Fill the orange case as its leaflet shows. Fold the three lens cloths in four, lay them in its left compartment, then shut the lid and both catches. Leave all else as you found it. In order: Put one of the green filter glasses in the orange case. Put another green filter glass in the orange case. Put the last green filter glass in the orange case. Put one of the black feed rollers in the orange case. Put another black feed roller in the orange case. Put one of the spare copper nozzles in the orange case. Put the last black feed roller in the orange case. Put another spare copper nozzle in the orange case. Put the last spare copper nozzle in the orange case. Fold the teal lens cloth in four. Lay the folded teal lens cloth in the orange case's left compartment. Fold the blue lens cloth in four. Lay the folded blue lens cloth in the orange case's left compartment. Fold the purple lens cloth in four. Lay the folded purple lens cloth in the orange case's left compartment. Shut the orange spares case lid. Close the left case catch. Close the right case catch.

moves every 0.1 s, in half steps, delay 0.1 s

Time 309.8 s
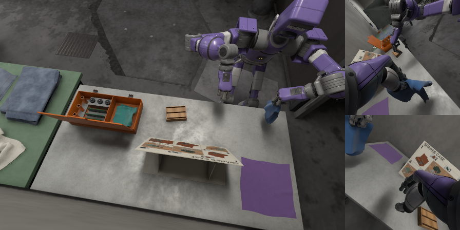C562 R570700386500600500496500400036t515521624i524573625m506572625r490541566e534685467 L628684363500600501598500481000t514463625i523450626m506450625r490457556e706672386

hold
hold
hold
hold
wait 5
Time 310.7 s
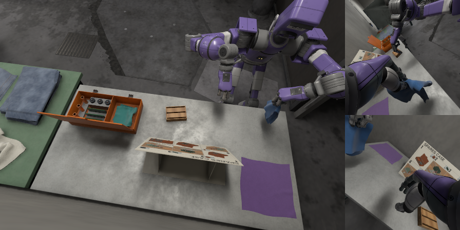C562 R570700386500600500496500400036t515521624i524573625m506572625r490541566e534685467 L628684363500600501598500481000t514463625i523450626m506450625r490457556e706672386

hold
hold
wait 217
B500498500
B501496500
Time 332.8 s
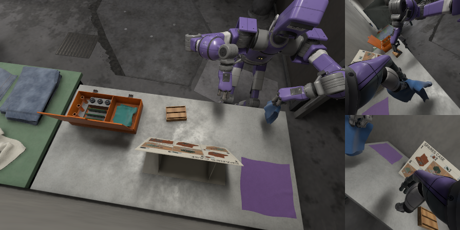C562 R570700386500600500496500400036t515521624i524573625m506572625r490541566e534685467 L628684363500600501598500481000t514463625i523450626m506449625r490457556e706672386

B502494499
B502493499
B502491498
B503488498
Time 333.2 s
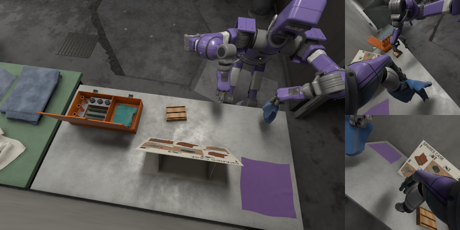C562 R567700386500600500495500400036t515521624i524573625m506572625r490541566e531685467 L626684362500600501598500480000t514463625i523450626m506449625r490457556e704672386

B504486498
B504485498
B504483498
B505481498
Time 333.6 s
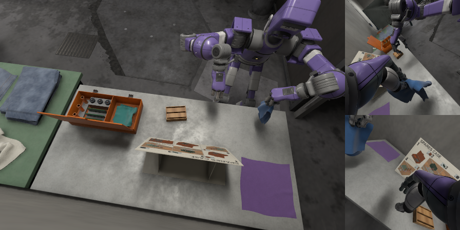C562 R561700386500600500495500400036t515521624i524573625m506572625r490541566e525685467 L619684362500600501598500480000t514463625i523450626m506449625r490457556e697672385

B505480497
B506478497
B506476497
B507475496
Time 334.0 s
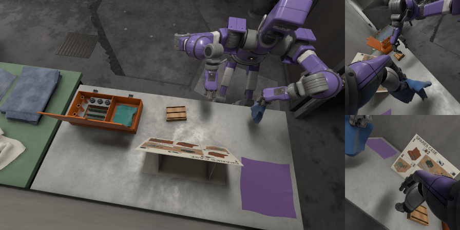C562 R551700387500600500494500400036t515521624i524573625m506572625r490541566e516685468 L609684363500600501598500479000t514463625i523450626m506449625r490457556e688672385

B507474496
B507472496
B508470496
B508469496
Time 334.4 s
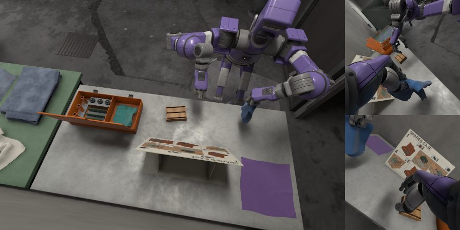C562 R539700387500600500493500400036t515521624i524573625m506572625r490541566e504685469 L596684363500600501598500478000t514463625i523450626m506449625r490457556e675672384

B508467495
B509466495
B509465495
B509464495
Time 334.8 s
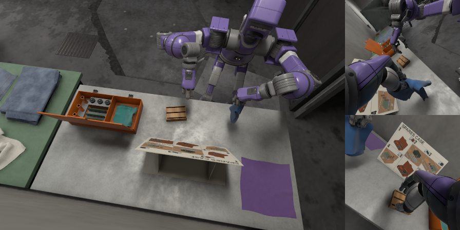C562 R523700389500600500492500400036t515521624i524573625m506572625r490541566e490685471 L580684363500600501597500477000t514463625i523450626m506449625r490457556e659672383

B510463495
B510462495
B510462495
B510461494
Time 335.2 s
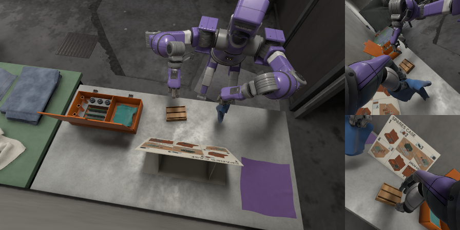C562 R505700390500600500490500400036t515521624i524573625m506572625r490541566e473685473 L562684364500600501597500475000t514463625i523450626m506449625r490457556e641672383

B511460494
B511459494
B511458495
B510458494
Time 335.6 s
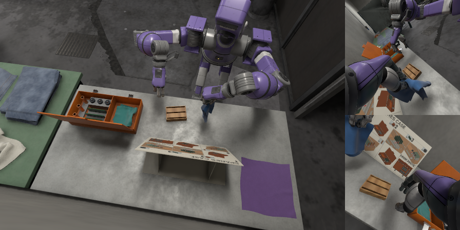C562 R486700392500600500488500401036t515521624i524573625m506572625r490541566e456685475 L543684365500600501596500474000t514463625i523450626m506449625r490457556e622672382

B510459494
B511459494
B511459495
B511459494
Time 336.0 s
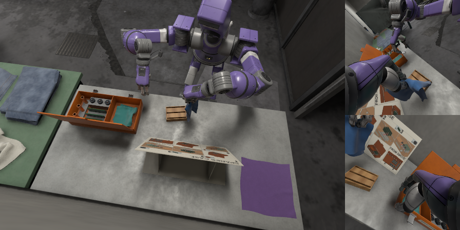C562 R466700395500600500487500401036t515521624i524573625m506572625r490541566e437685479 L522684366500600501596500472000t514463625i523450626m506449625r490457556e602672382

B511458494
B511457494
B511458494
B510459494
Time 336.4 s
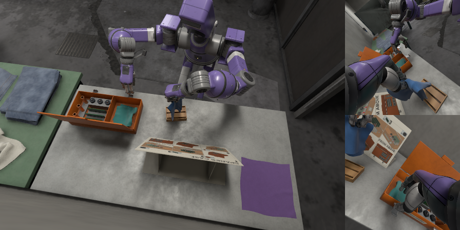C562 R446700397500600500485500401036t515521624i524573625m506572625r490541566e418685482 L502684368500600501596500470000t514463625i523450626m506449625r490457556e581672383

B510460495
B510460495
B511460494
B511460494
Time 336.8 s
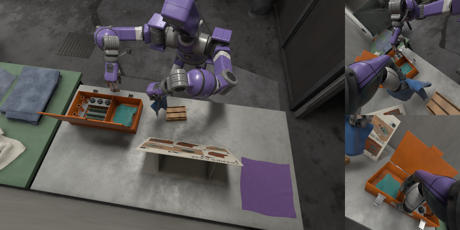C562 R429700400500600500484500401036t515521624i524573625m506572625r490541566e400685485 L484684370500600501595500469000t514463625i523450626m506449625r490457556e562672384

B510461495
B509463495
B509464495
B509465495
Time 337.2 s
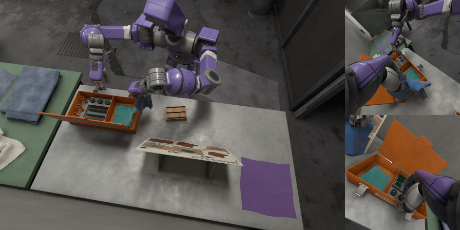C562 R408700404500600500482500402036t515521624i524573625m506572625r490541566e383685489 L462684372500600501594500467000t514463625i523450626m506449625r490457556e543672385

B509466495
B509467495
B509468496
B508469496
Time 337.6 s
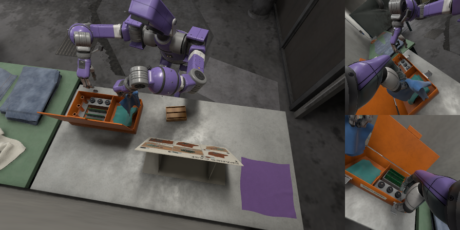C562 R391700407500600500480500402036t515521624i524573625m506572625r490541566e368685492 L445684375500600501594500466000t514463625i523450626m506449625r490457556e526672386

B508470496
B507472496
B507473496
B506475496
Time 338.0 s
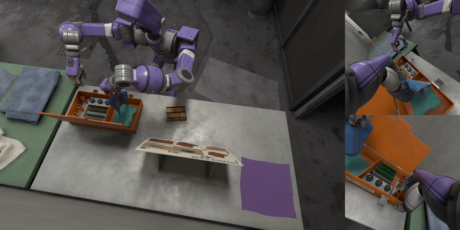C562 R377700410500600500479500402036t515521624i524573625m506572625r490541566e355685495 L431684377500600501594500465000t514463625i523450626m506449625r490457556e512672387

B506477497
B506479497
B505480497
B505481497
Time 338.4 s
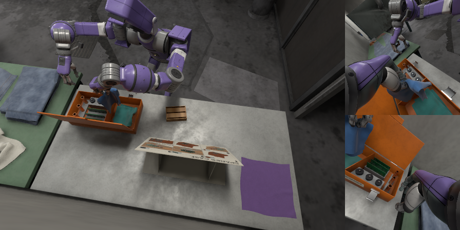C562 R366700412500600500478500402036t515521624i524573625m506572625r490541566e345685498 L420684379500600501593500464000t514463625i523450626m506449625r490457556e500672388

B504483498
B504485498
B503487498
B503490499
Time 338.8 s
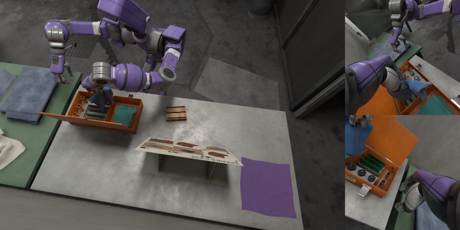C562 R358700414500600500478500403036t515521624i524573625m506572625r490541566e337685500 L411684380500600501593500463000t514463625i523450626m506449625r490457556e492672389

B503491499
B502493499
B501494499
hold
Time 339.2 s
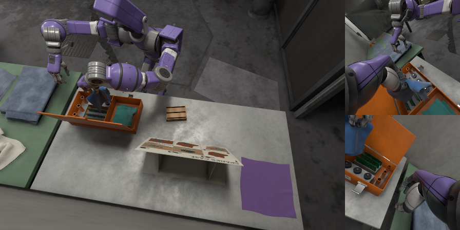C562 R353700415500600500477500403036t515521624i524573625m506572625r490541566e333685501 L406684381500600501593500463000t514463625i523450626m506449625r490457556e487672389

hold
hold
hold
hold
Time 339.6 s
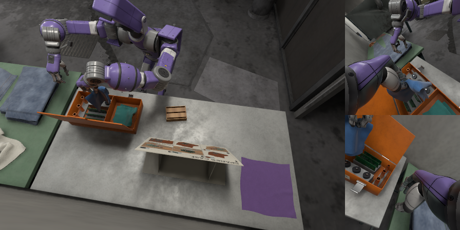C562 R353700415500600500477500403036t515521624i524573625m506572625r490541566e332685501 L406684381500600501593500463000t514463625i523450626m506449625r490457556e487672390

hold
hold
hold
hold
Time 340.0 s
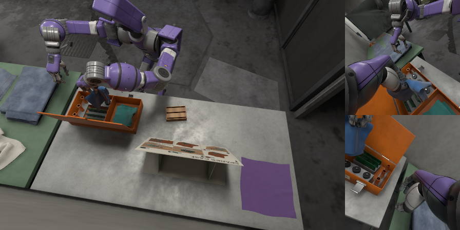C562 R353700415500600500477500403036t515521624i524573625m506572625r490541566e332685501 L406684381500600501593500463000t514463625i523450626m506449625r490457556e487672390

hold
hold
L489500494500492500500
L479500486500484500500
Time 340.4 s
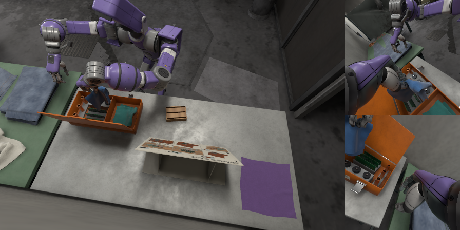C562 R353700415500600500477500403036t515521624i524573625m506572625r490541566e332685501 L406684381500600501593500463000t514463625i523450626m506449625r490457556e487672390

L474500486500480500500
L475502485499478501500
L475502485499478501500
L476500486499482501500
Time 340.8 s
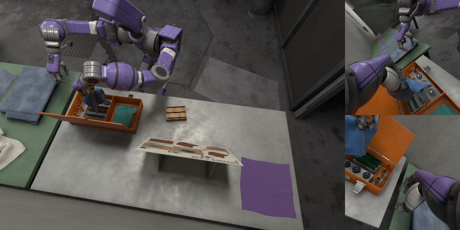C562 R353700415500600500477500403036t515521624i524573625m506572625r490541566e332685501 L401684378500600501597500475000t514463625i523450626m506449625r490457556e484671390

L485500492500490500500
hold
L500500500499498501500
hold
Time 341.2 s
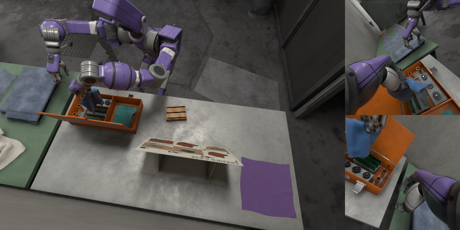C562 R353700415500600500477500403036t515521624i524573625m506572625r490541566e332685501 L398684377500600501599500484000t514463625i523450626m506449625r490457556e482670391

hold
hold
hold
hold
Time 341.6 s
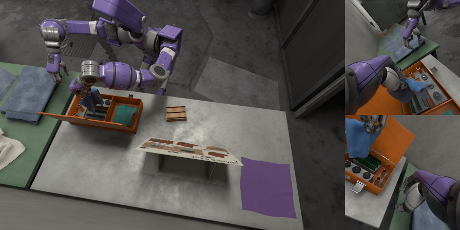C562 R353700415500600500477500403036t515521624i524573625m506572625r490541566e332685501 L398684377499600500599501485000t514463625i523450626m506449625r490457556e483671391

hold
hold
L501506499
L503514500501500499500
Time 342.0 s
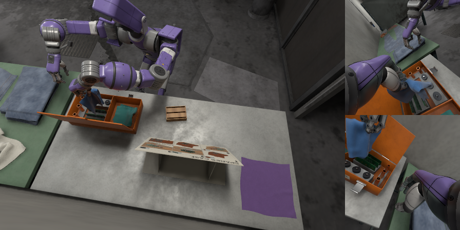C562 R353700415500600500477500403036t515521624i524573625m506572625r490541566e332685501 L398684377499600500599501484000t514463625i523450626m506449625r490457556e483671391

L504522499
L507528499
L514534498499500499500
L519534496
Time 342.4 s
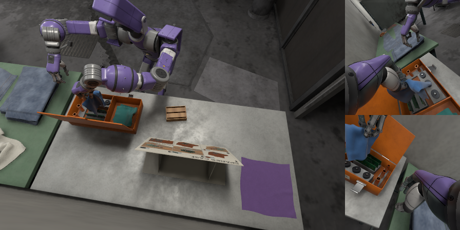C562 R353700415500600500477500403036t515521624i524573625m506572625r490541566e332685501 L399689376500600500599500484000t514463625i523450626m506449625r490457556e484673390

L526532495
L531528496e540516493
L534528496
L533528494
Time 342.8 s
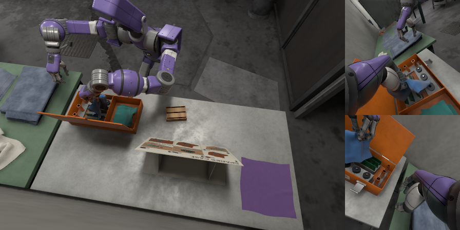C562 R353700415500600500477500403036t515521624i524573625m506572625r490541566e332685501 L405696375500600500599499485000t514463625i523450626m506449625r490457556e491678388

L533530494
L534530493
L533528494
L534528496501500501500
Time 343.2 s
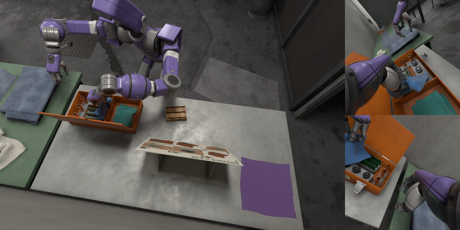C562 R353700415500600500477500403036t515521624i524573625m506572625r490541566e332684502 L412702374501600500599499485000t514463625i523450626m506449625r490457556e499682387

L536528494
L536528494503502503500
L534526493501502504500
L534526493501500504500
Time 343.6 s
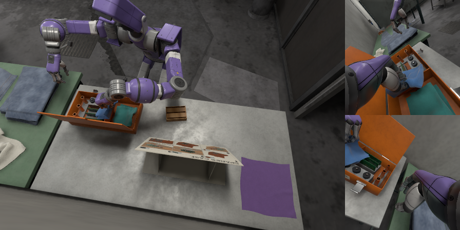C562 R353700415500600500477500403036t515521624i524573625m506572625r490541566e332684502 L419708373498600501599502484000t514463625i523450626m506449625r490457556e507687387

L531524496
L527522497501500501500e532510506
L521516497500500503500
L514510498
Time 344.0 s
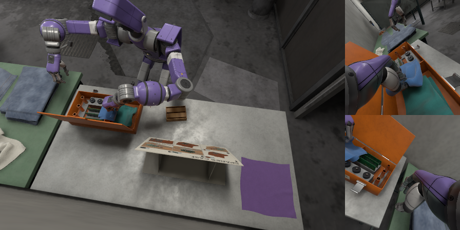C562 R353700415500600500477500403036t515521624i524573625m506572625r490541566e332685502 L425713372496600501599504484000t514463625i523450626m506449625r490457556e515691388

L507506499
hold
hold
hold
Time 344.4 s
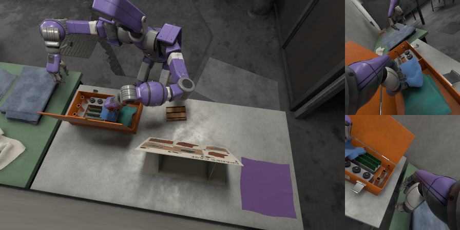C562 R353700415500600500477500403036t515521624i524573625m506572625r490541566e332685501 L427714372496600501599504484000t514463625i523450626m506449625r490457556e517692389

hold
L496492501
L491484502
L487472504500500497500
L483464505
L476456506500500497500
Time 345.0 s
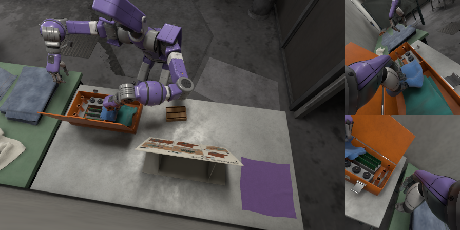C562 R353700415500600500477500403036t515521624i524573625m506572625r490541566e332685501 L425711372496600501599504484000t514463625i523450626m506449625r490457556e515690388

L474452507499500496500
L473450509
L474448510499498496500
L474450510500496497500e469460502
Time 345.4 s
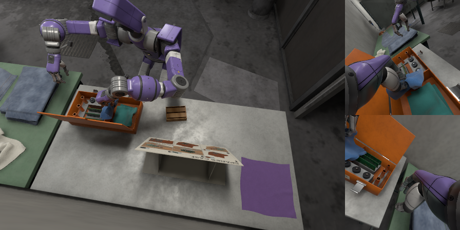C562 R353700415500600500477500403036t515521624i524573625m506572625r490541566e332685501 L420701374499600500599501484000t514463625i523450626m506449625r490457556e508684387

L474450510500494500500
L474450513499492501500
L474452516499492501500
L471458519500492500500
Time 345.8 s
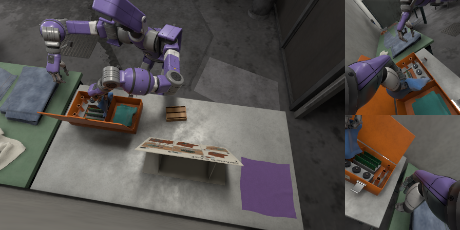C562 R353700415500600500477500403036t515521624i524573625m506572625r490541566e332685501 L415691376500600500599500488000t514463625i523450626m506449625r490457556e501676388

L467466520500490500500
L462476524500488500500
L462486527500486500500
L463496528500486500500
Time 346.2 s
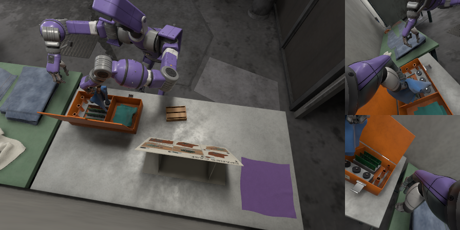C562 R353700415500600500477500403036t515521624i524573625m506572625r490541566e332685501 L408683381500600501600500495000t514463625i523450626m506449625r490457556e495671389

L466500526499490501500
L474502519499492501500e484490504
L481500515500494500500e491486505
L491500508e497494503
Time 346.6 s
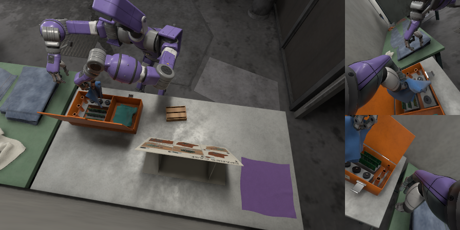C562 R353700415500600500477500403036t515521624i524573625m506572625r490541566e332685501 L401683386500600500600500504000t514463625i523450626m506449625r490457556e490669390

hold
hold
hold
hold
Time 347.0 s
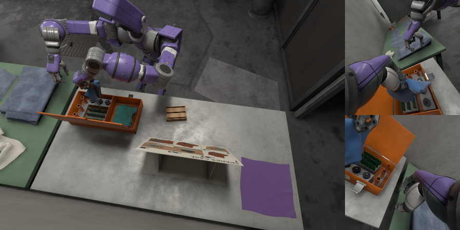C562 R353700415500600500477500403036t515521624i524573625m506572625r490541566e332685501 L399683387500600500600500505000t514463625i523450626m506449625r490457556e490668390

hold
hold
hold
hold
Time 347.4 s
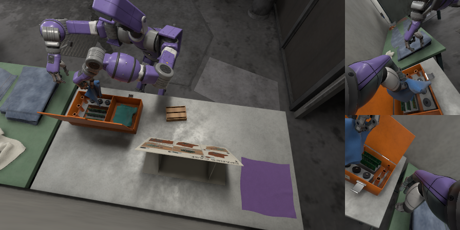C562 R353700415500600500477500403036t515521624i524573625m506572625r490541566e332685501 L399683387500600500600500505000t514463625i523450626m506449625r490457556e490668390

hold
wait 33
L501506499
L501514499
L503522497
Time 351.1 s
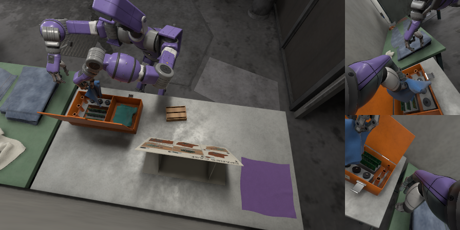C562 R353700415500600500477500403036t515521624i524573625m506572625r490541566e332685501 L400683387500600500600500505000t514463625i523450626m506449625r490457556e490668390

L506528497
L510532493
L514536492
L519532488
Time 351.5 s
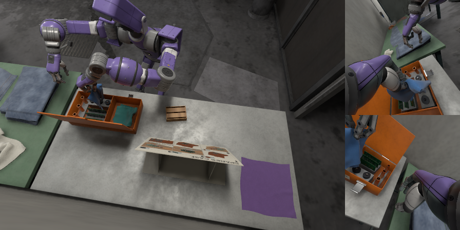C562 R353700415500600500477500403036t515521624i524573625m506572625r490541566e332685501 L401689386500600500600500505000t514463625i523450626m506449625r490457556e492672389

L523530484
L525528483500502500500
L526528481
L528526480500504500500
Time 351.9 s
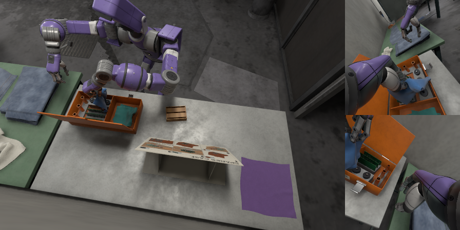C562 R353700415500600500477500403036t515521624i524573625m506572625r490541566e332685501 L406696383500600500600500504000t514463625i523450626m506449625r490457556e497676388

L528526480e528514498
L528526480
L529524481500502500500
L528524483500506500500
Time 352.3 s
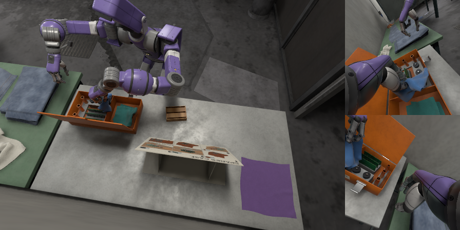C562 R353700415500600500477500403036t515521624i524573625m506572625r490541566e332685501 L412702378500600500600500503000t514463625i523450626m506449625r490457556e504680387

L529524481500508500500
L529524481500508503500
L532524481501510504500
L532524481500510503500
